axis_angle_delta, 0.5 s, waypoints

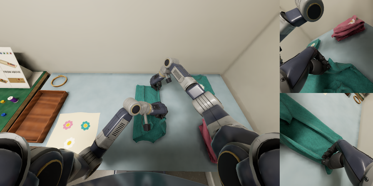R 583 -130 47, -5 -26 -97, 4 97 -26, 0, tips 15 35 126, 21 49 125, 6 47 125, -13 46 122, -27 49 110. L 336 -131 98, -2 -27 -96, -29 92 -25, 0, tips 10 -43 124, 19 -41 122, 3 -53 126, -13 -47 122, -28 -49 109. Base. Head 0 55. Camera 106 -1 679, 57 0 -82, 0 -100 0

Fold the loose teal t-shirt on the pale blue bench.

right position: 0.0 2.0 -0.5; rotation: -0.98 -0.18 0.10 7.9; thumb: 0.4 3.7 -1.8; index: -0.2 -1.6 -0.8; middle: -0.1 -0.8 -0.4; little: 0.0 0.0 0.0
left position: 0.1 6.2 -1.0; rotation: -0.96 -0.28 0.02 6.8; gripper: 0.0; thumb: 0.6 -1.5 -0.6; index: 0.1 0.3 -0.2; middle: 0.1 0.8 -0.3; ring: 0.0 0.0 0.0; little: 0.0 0.0 0.0
base: 0.0 0.0 0.0
